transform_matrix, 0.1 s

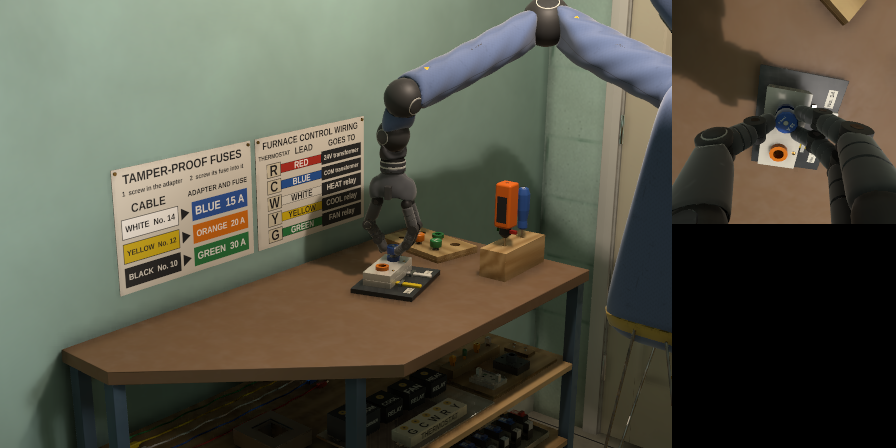R 759 85 85, 0 0 -100, -90 -43 0, 20, tips 0 -21 177, 15 22 178, -15 20 178. Camera -669 1781 808, 66 -69 -29, -73 -69 -1
matrix: 0.434 -0.901 0.001 0.759 -0.901 -0.434 0.004 0.085 -0.003 -0.003 -1.000 0.085; gripper: 0.020; thumb: 0.000 -0.021 0.177; index: 0.015 0.022 0.178; middle: -0.015 0.020 0.178

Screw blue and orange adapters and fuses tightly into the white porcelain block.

matrix: 0.004 -1.000 0.002 0.759 -1.000 -0.004 0.004 0.086 -0.004 -0.002 -1.000 0.085; gripper: 0.005; thumb: 0.000 -0.011 0.173; index: 0.015 0.013 0.175; middle: -0.015 0.013 0.176
